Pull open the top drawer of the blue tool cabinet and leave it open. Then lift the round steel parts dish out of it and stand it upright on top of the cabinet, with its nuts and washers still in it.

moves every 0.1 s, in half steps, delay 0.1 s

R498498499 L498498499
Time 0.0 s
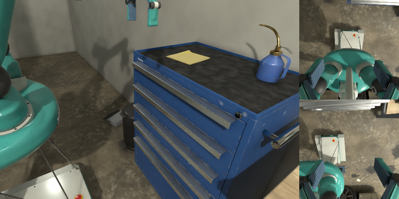C532 R498520385500600500554500416096e436481354 L433510448500600500555500416096e366476459

R503506499506502500500
R508518501515506501495
R513530500522510503500
R517540500530514504496
R519544500534516505500
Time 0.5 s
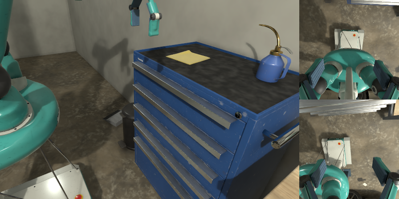C532 R500525385498599512550511414090e436481352 L433510448500600500555500416096e366476459

R519546500537516504497
R519546500535514504500
R521546501535514504496
R521546501535516504500
R522546499535516504497
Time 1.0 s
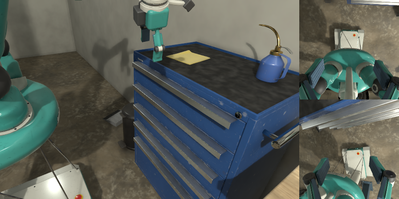C532 R506538385498590544536541417081e436483345 L433510448500600500555500416096e366476459

R520544498535516504500
R519544500537514504497
R519546500537514504500
R522546499535516504497
R522546499534516505500
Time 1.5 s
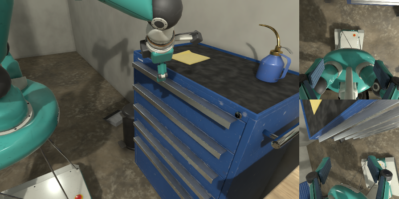C532 R511551385503571571523568431073e441487340 L433510448500600500555500416096e366476459

R520546498534516505497
R522546499535516504500
R522544499535516504496
R519544500535516504500
R519544500535516504497
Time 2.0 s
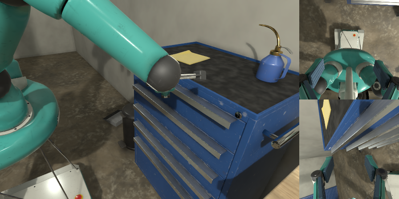C532 R517564385512545588511588454064e450495335 L433510448500600500555500416096e366476459

R520546498535514504500
R522546497536514506496
R525544502536516506500
R525544508535516504496
R530540523531514502500
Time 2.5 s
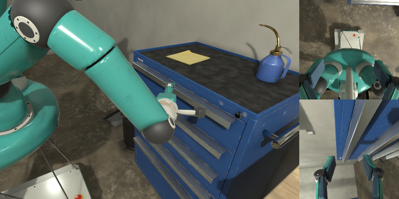C532 R523577386524515596502599484056e461511331 L433510448500600500555500416096e366476459

R537532540527512503500
R537518553516508503500
R532506555506504502497
R525498549
R520498541
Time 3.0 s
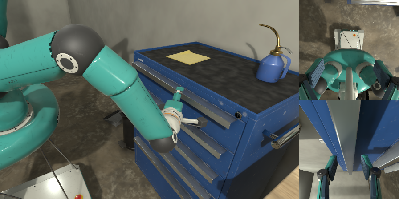C532 R532583397531500595500600500050e471525336 L433510448500600500555500416096e366476459

R514496526
R506496513
hold
R498498499502500501460
R498498499502500501460
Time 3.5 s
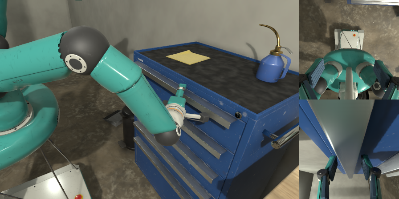C532 R535583402531501595500600500050e473526340 L433510448500600500555500416096e366476459

R498498499500500500460
R498496499501500498460
R498496499501500498469
hold
hold
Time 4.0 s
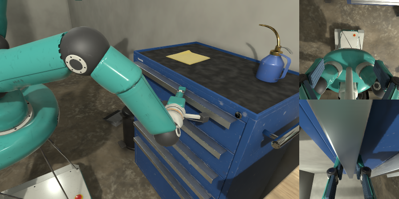C532 R535583402531500595500600500024e473527340 L433510448500600500555500416096e366476459

hold
R495498496
R481498487
R460498474
R435498456
R418498444
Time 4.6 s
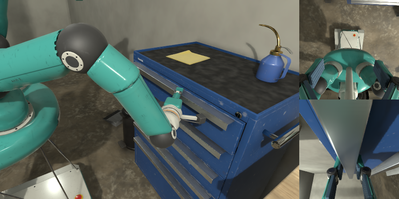C532 R531583399532499595501600500023e471525338 L434510448500600500555500416096e366476459

R411498440 L497496497
R411498440
R411498440
R409498439
R409498439
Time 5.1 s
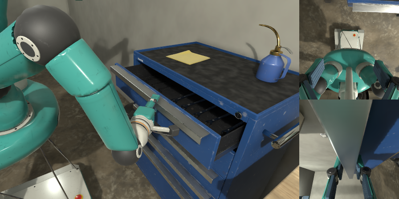C532 R508583384532499595501600501023e463517327 L433510448500600500555500416096e366476459

R411498440
R413498440
R413498440
R411498440
R413498440
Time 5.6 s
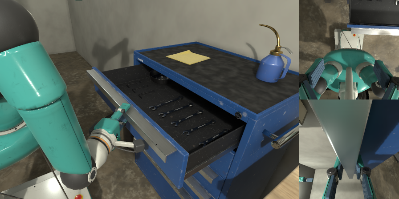C532 R484583369531499595501600501023e452513315 L433510448500600500555500416096e366476459

R418498442497498501500
R425498449
R437498455
R449498463
R463498472
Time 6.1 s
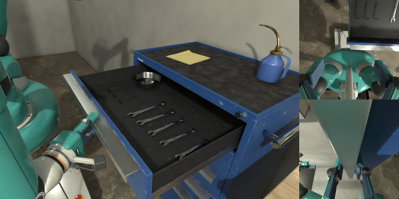C532 R464583356531499595501600501023e441512305 L433510448500600500555500416096e366476459

R475498481
R487498489
R496498494
hold
hold
R501498498497500501537 L485498520
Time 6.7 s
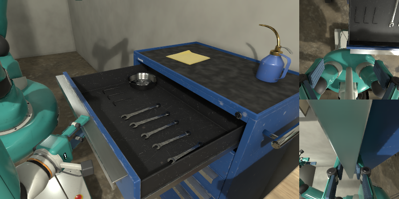C532 R459583353531499595501600501023e437512302 L433510448500600500555500416096e366476459

R498498493 L470496545
R488494475 L458496562
R476486458496498499531 L454498565
R478474461494494494500 L463498553
R484462473489488488505 L474498538
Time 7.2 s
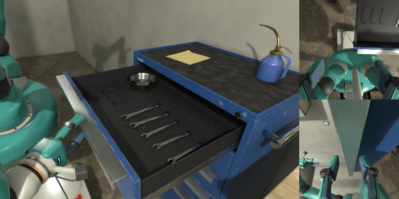C532 R457582348531500595501600500049e434510301 L426510460500600499555499416096e357475464

R493450489486482480500 L489498520
R497442497483480477497
R499440504481478475500
R500444506480478472497
R501452515482478473500
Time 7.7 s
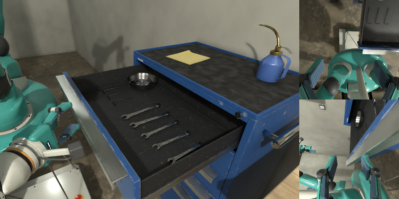C532 R454569345517510598519597487051e430496311 L422510465500600500555500416096e354475466

R500460523481478475500
R502470532481478475500
R503480541481480475497
R505492554481480475500
R506500563479478474500
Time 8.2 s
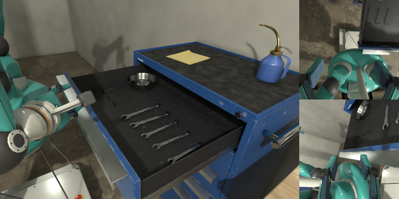C532 R455560352501526597546586477045e425485324 L422510465500600500555500416096e354475466

R506506570479478474500
R506510574481480475500
R508512575482480473500
R508512575482480473497
R508512575479480474500
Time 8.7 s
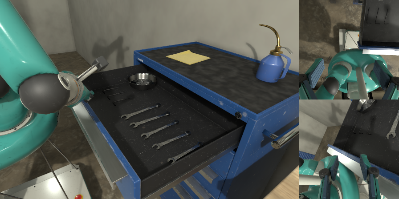C532 R457562371490544589570567474045e420480333 L422510465500600500555500416096e354475466

R508512575479480474500
R506512574481480475500
R508510575481480475500
R508510575479480474500
R507512577480480472500
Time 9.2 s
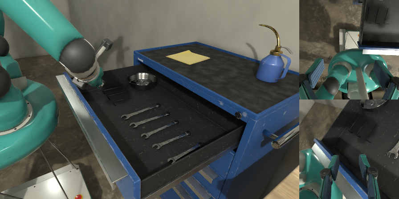C532 R459566391486562577588544480042e418477337 L422510465500600500555500416096e354475466

R508512575482480473500
R508512575481480475500
R510512575481480475500
R510512575481480475497
R510512575481480475500
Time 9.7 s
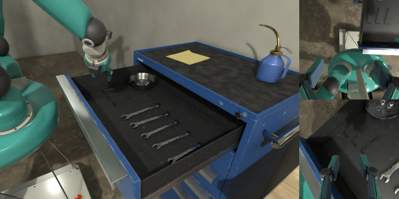C532 R461570412490578561598518493042e423478342 L422510465500600500555500416096e354475466

R509512577480480472500
R509512577480480472500
R510512575481480475500
R513512568481480475500
R515514560482480473500
